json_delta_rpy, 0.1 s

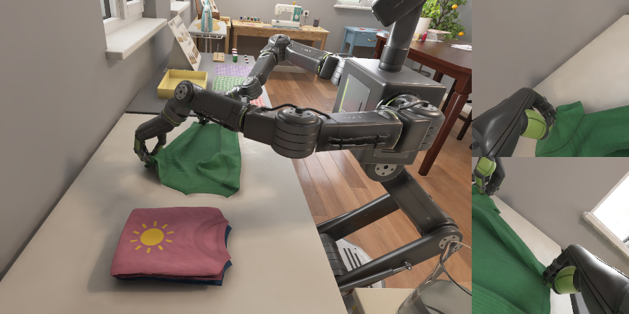R 565 -187 25, 42 0 -91, 91 0 42, 0, tips 15 39 125, 21 51 126, 2 47 125, -13 47 121, -28 49 110. L 693 100 40, 4 1 -100, -100 1 -4, 0, tips 16 -47 120, 21 -59 125, 4 -55 124, -13 -53 121, -28 -55 109. Base. Camera 514 835 495, -7 -85 -52, -100 4 7

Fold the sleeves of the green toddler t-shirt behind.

{"left": {"position": {"x": -1.2, "y": 2.5, "z": 5.0}}}
